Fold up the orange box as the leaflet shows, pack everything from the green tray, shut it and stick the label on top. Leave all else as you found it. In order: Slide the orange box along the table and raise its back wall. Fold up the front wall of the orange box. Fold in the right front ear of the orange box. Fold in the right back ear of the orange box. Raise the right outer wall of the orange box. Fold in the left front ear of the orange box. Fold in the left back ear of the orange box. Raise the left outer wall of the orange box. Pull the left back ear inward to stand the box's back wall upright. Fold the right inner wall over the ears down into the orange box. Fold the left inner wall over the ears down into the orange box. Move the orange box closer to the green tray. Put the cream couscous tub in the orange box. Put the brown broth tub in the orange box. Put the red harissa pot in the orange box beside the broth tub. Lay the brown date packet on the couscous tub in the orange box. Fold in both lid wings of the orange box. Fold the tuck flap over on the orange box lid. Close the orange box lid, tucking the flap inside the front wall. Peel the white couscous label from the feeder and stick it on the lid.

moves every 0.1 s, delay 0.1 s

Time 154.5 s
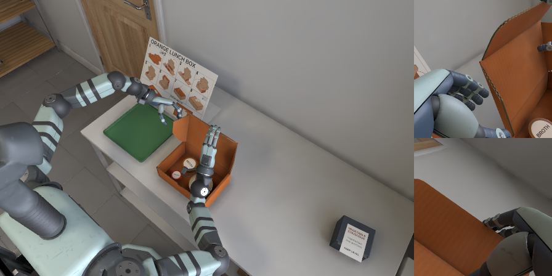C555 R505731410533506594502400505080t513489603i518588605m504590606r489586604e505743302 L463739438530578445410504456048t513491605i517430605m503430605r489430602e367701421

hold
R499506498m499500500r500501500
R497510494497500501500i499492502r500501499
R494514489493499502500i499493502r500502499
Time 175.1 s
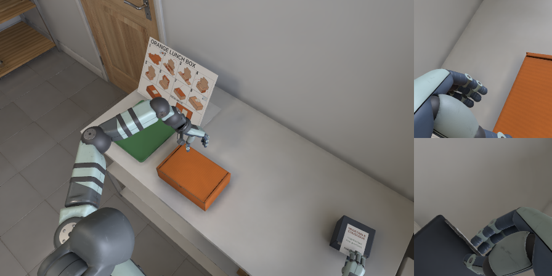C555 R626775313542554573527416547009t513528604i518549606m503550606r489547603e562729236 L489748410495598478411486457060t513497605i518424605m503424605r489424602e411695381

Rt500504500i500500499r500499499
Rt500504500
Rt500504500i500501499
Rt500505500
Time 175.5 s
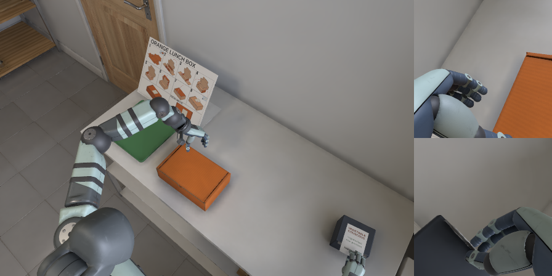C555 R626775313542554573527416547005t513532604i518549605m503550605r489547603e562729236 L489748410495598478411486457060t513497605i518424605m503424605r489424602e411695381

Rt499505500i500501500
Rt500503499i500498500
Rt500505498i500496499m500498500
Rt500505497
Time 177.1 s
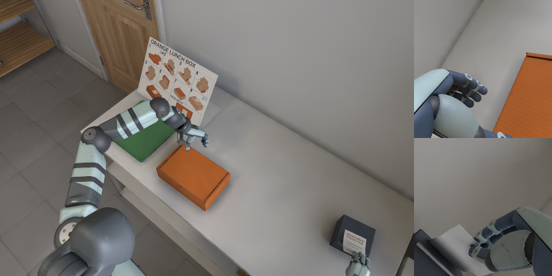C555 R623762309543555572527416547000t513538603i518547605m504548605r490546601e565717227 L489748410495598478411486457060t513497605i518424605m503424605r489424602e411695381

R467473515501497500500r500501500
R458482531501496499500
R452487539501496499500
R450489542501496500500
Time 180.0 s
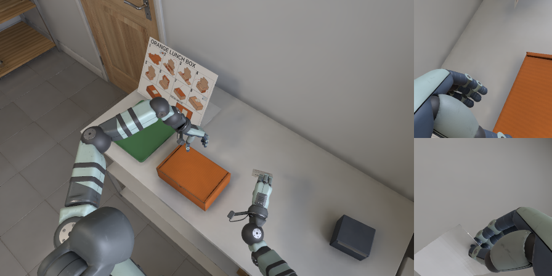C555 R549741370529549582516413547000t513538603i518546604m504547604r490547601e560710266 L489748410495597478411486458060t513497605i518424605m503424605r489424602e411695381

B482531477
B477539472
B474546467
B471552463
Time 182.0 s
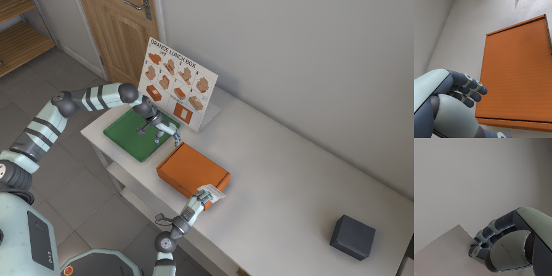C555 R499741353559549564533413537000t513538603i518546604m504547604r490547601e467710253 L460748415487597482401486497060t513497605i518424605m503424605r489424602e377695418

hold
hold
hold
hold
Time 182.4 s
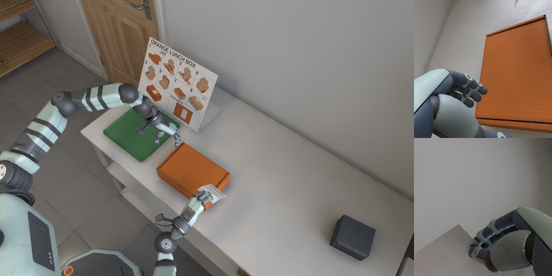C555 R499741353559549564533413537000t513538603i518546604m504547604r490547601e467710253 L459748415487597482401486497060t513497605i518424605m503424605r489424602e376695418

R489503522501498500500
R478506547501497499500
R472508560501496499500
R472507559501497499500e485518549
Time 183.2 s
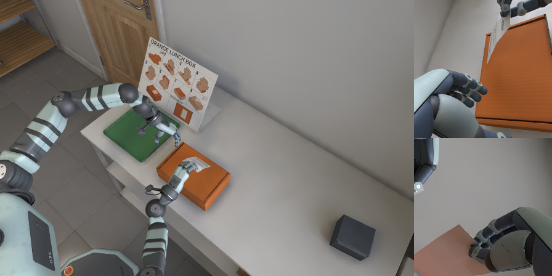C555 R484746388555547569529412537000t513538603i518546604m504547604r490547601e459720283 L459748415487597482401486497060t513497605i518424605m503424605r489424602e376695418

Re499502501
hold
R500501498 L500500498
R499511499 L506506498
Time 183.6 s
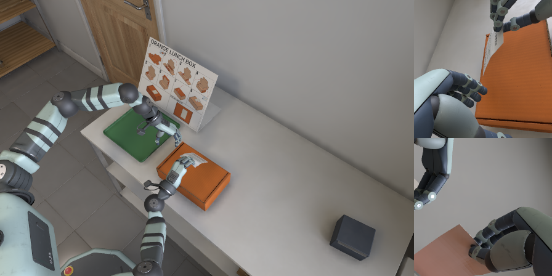C555 R483746391554547570529412537000t513538603i518546604m504547604r490547601e458721285 L460748414487598482401486497060t513497605i518424605m503424605r489424602e376695418

R499521499 L513513497
R498525497 L518516496
R497522495 L518516495
R496520493 L517514493
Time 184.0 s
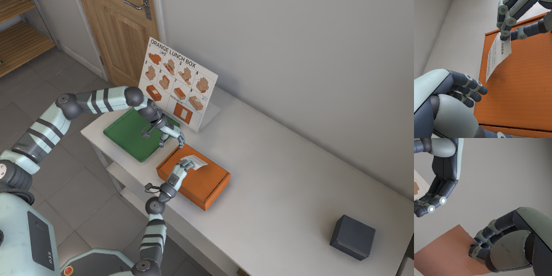C555 R482753391554547570529412537000t513538603i518546604m504547604r490547601e456725286 L464752414487597482401486497060t513497605i518424605m503424605r489424602e381696416

R495518493 L517513492
R494518494 L518510489
R495519494 L517510486
R496519493 L517509485
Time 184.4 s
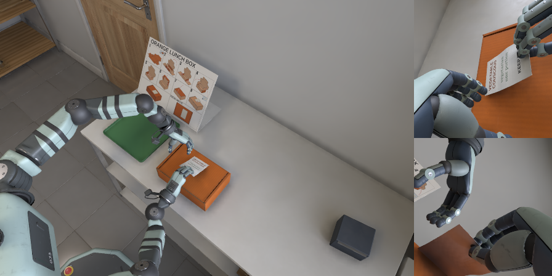C555 R480762388554547570529412537000t513538603i518546604m504547604r490547601e453730287 L472758411487597482401486497060t513497605i518424605m503424605r489424602e389699412

R496517493 L517508485
R497510496 L518507484
L516509485
R499499499 L510514490
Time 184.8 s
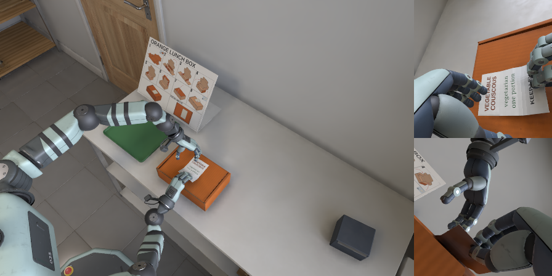C555 R479769387554547570529412537000t513538603i518546604m504547604r490547601e450735287 L480762405487597482401486497060t513497605i518424605m503424605r489424602e396700407

L503518496
L499516499
L498511499
L497509498
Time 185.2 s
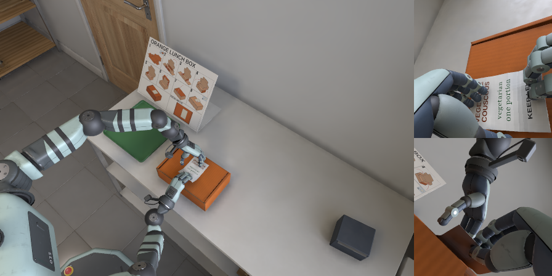C555 R479769387554547570529412537000t513538603i518546604m504547604r490547601e450735288 L483768403487598482401487497059t513497605i518424605m503426605r489424602e399703404

hold
Lm500498501
Lm500497501
hold
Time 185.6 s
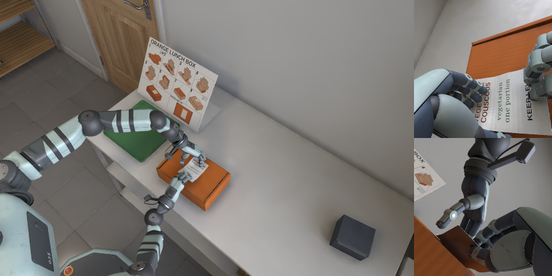C555 R479769387554547570528411537000t513537603i518546604m504547604r490547601e450735288 L483768403489598483401488496059t513497605i518424605m504427604r490425602e399704405

Lm500495502r500497501
R501500499
Lm499494502
Lr500496500
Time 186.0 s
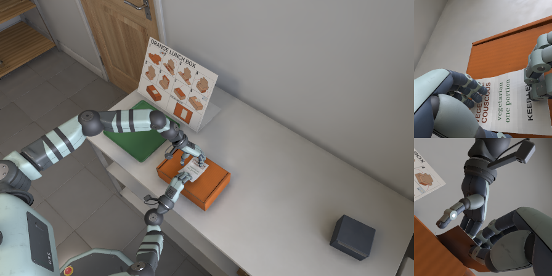C555 R479769386554547570528411537000t513537603i518546604m504547604r490547601e450735288 L483768403489598483401489496059t513497605i518424605m504427605r490425602e399704405

Lm499494501
Lm499493501
Lr499496500
Rt501503499i500497499m500499499 Lm499492501
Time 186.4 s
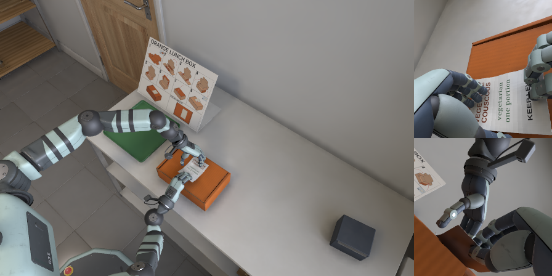C555 R479769386554547570528412537000t513537603i518546604m504547604r490547601e450735288 L483768403489598483401489496059t513497605i518424605m504426605r490425602e399704405

Rt500501500i500499500m500499500
Rt500499500i500501500m500501500r500501500 Lm499492501
Lm499491501r500496500
Rt500499500i500501500m500502500r500502500
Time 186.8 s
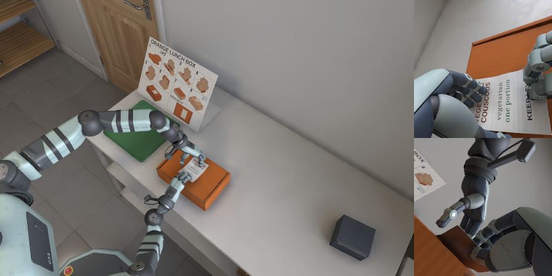C555 R479769386554547570528412537000t513537604i518547605m504547604r490547601e450735288 L483768403489598483401489496059t513497605i518424605m503426605r489424602e399704405

Rt500498500i500502500m500502500r500502500
Rt500494500i500505500m500505500r500505500
Rt499488500i500506500m500506500r500506501 Lm499490502
Rt499487501m500504501 Lr499496500
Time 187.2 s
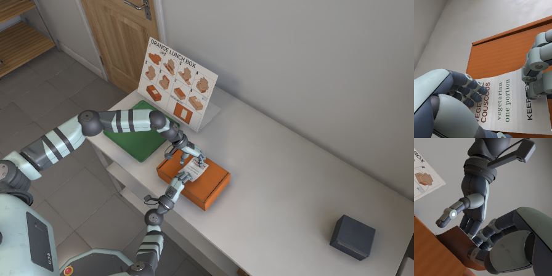C555 R479769386554547570528412537003t513534603i518549605m504550604r490549601e450735288 L483768403489598483401489496059t513497605i518424605m503426605r490424602e399704405

Rt499488500
Rt499492500i500501501 Lm500489501
Rt499495500r500501500
Lm500488501
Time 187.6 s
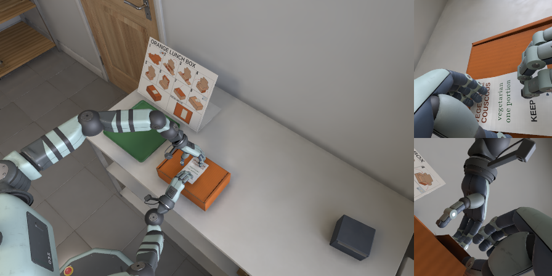C555 R479769387554546570528411537019t513522604i518554605m504554605r490554602e450735288 L483768403489598483401489496059t513497605i518424605m503426605r489422602e399704405

Lr500498500
Rt499497501 Lm499487501r500499501
R499500497t499498501
R498499495
R496498493t499499501e504501494 Lr499500500
R496497493t499500501 Lm499487500
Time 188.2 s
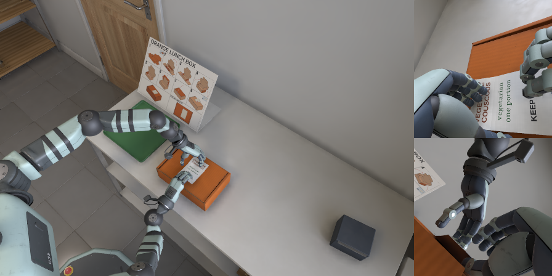C555 R478768386554547570528412537020t512521604i518554606m504554605r490555602e451735287 L483768403490598483401489496059t513497605i518424605m503425605r489422603e399704405

R494495491t500503500 Lr500501500
R491491486 L497509499
R495488479498498501500t501503499 L496503498m500486500
R509481473495495503500 L495493497r500502500
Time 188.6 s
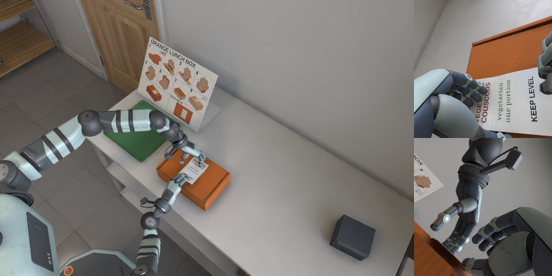C555 R475766382554547570529412537019t512522605i518554606m504554605r490555602e453733284 L483768403489598483401489496059t513497605i518424605m503425605r489422602e399704405

R523475470491491505500 L492489490e497497504
R531470467489488506500 L485491479m500499500e487501510
R534468465488486506500 L481501477m500509500e485508511
R535469465488486507500 L487513486m500511500e494510505
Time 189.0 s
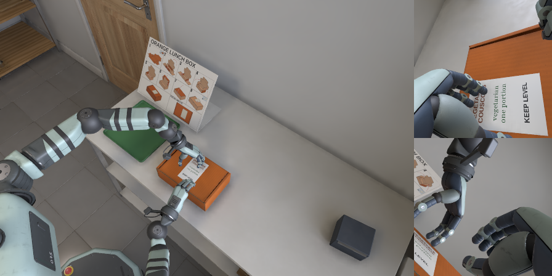C555 R484758370543558569529418550017t513524604i518554606m504554605r490555602e465715268 L480766399487598482401486497066t513497605i518424605m503412605r489424602e396703408

R529476472490490506500 L495517495m500509500e500509499
R515490485494495504500 L499511499
hold
Lm501503501r500499500
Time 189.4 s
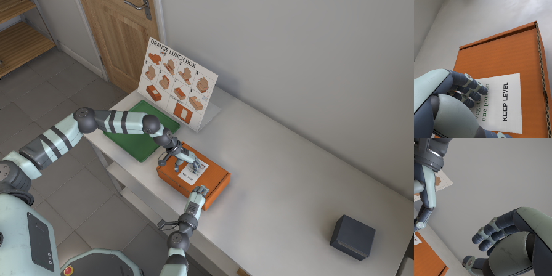C555 R494748359528569566527428564017t513524604i518554606m504554605r490555602e468697252 L478768396489598483401488496061t513497605i518424605m503423604r489425602e393706409

L495503499
L494492498r500498500
L491487491m500502502
L485489481m500501501
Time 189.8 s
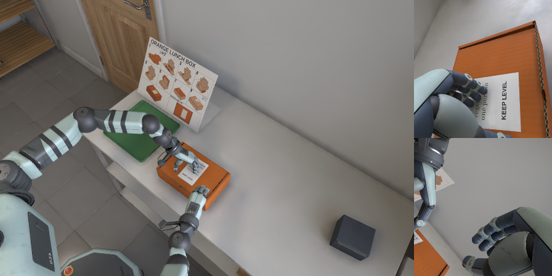C555 R495749359528570566527428564017t513524604i518554606m504554605r490555602e468697252 L477768395488598482401487497060t513497605i518424605m504425605r489424602e393705410

L483502479m500499500
L489515488
L496518496
L499510499
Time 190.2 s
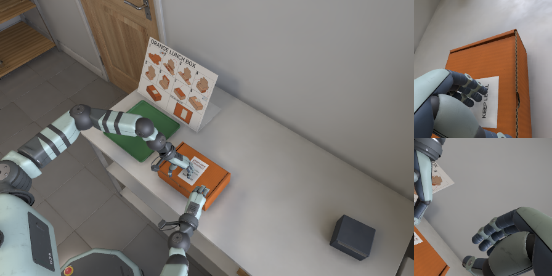C555 R494748359528570566527428564017t513524604i518554606m504554605r490555602e468697252 L472769389488598482401487497059t513497605i518424605m504426605r490424602e389706412

R500500500
L497507499500500502500m499497501
Lm499496501
Lr500499501
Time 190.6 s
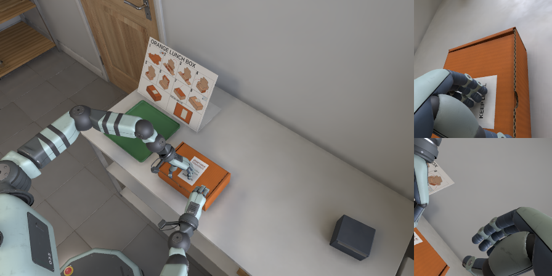C555 R494748359528570566527428564017t513524604i518554606m504554605r490555602e468697253 L472769389489598483401488496059t513497605i518424605m504427605r490425602e389706412

L498507500m499495501
hold
Lm499494501r500498501
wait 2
R500500501 Lm499493501
hold
Lr500497500
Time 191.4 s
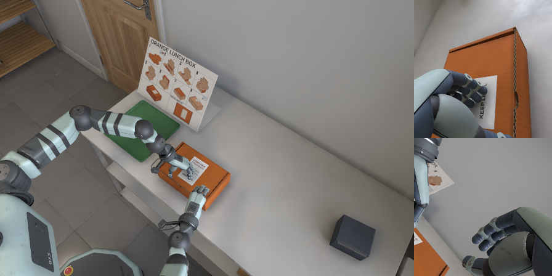C555 R494748359528570566527428564017t513524604i518554606m504554605r490555602e468697253 L472769389489598483401488496059t513497605i518424605m503426605r490425602e389706412

Lm499492501
hold
Rt500498500i500502499m500502500r500502500 L497505500r500497500
Rt500494500i500506499m500506500r500506500 L497491501m499491501e503497499
Rt500491500i500509500m500509500r500509500 L496476505499500502500r500497500e499492500
Rt500489500i500511500m500511500r500510500 L489465517499498500500m500499500r500501500
Rt500491500i500509500m500509500r500508500 L479465531500497498500m501505500
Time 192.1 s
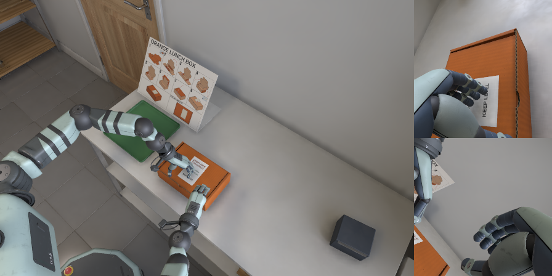C555 R495749360528570566527428564027t513519604i518559605m503559605r490560602e467697253 L472765390487598482401486496063t513497605i518424605m502418606r489422602e389705412

L472469542500496497500m501506500
L470471547500496497500r500501500
L470472549500496497500m500502499
L472475545500497497500
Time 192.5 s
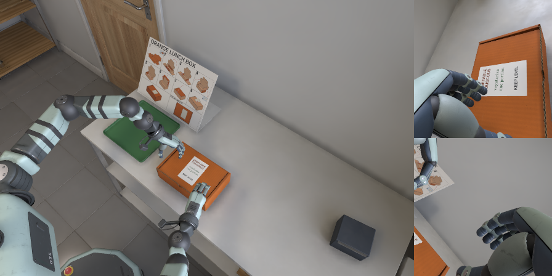C555 R494748359528570566527428564045t512511604i518568605m503568605r490568602e468697253 L462751406492598482401490491060t513497605i518424605m503423606r490423602e375699419

L481484528500498498500
hold
L500499499
hold
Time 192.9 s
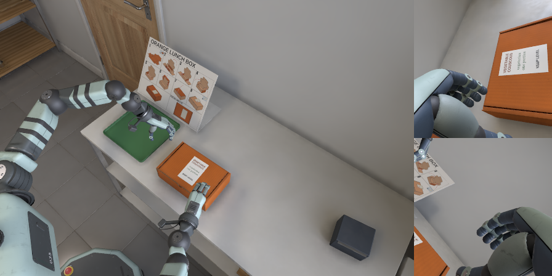C555 R494748360528570566527428564045t512510604i518568605m503568605r490568602e467697253 L454745419496598481401493488060t513497605i518424605m503424605r490424602e366696421

hold
hold
R498499498
R498499498 L499499498
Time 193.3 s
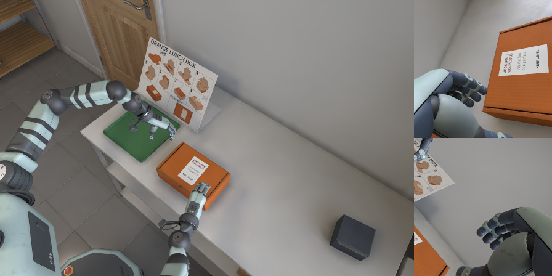C555 R494748360528570566527428564045t512510604i518568605m503568605r490568602e468697253 L454745419495598482401493488060t513497605i518424605m503424605r490424602e366696421

hold
R499499499 L499499498
hold
hold
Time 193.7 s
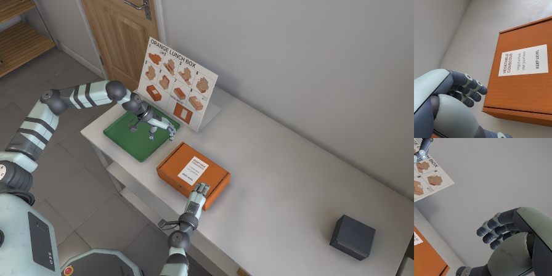C555 R494748359528570566527428564045t512510604i518568605m503568605r490568602e468697253 L454745418495598482401493488060t513497605i518424605m503424605r490424602e366696421

hold
hold
hold
hold
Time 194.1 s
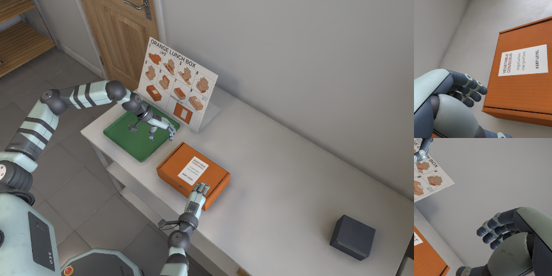C555 R494748360528570566527428564045t512510604i518568605m503568605r490568602e467697253 L454745418496598482401493488060t513497605i518424605m503424605r490424602e366696421

hold
hold
hold
hold
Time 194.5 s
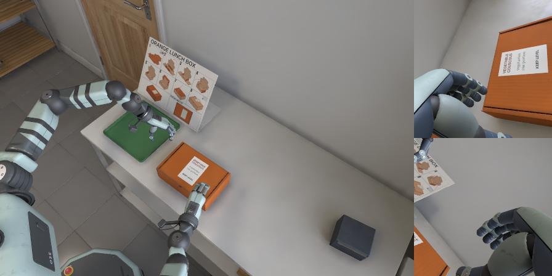C555 R494748360528570566527428564045t512510604i518568605m503568605r490568602e467697253 L454745418495598482401493488060t513497605i518424605m503424605r490424602e366696421

done
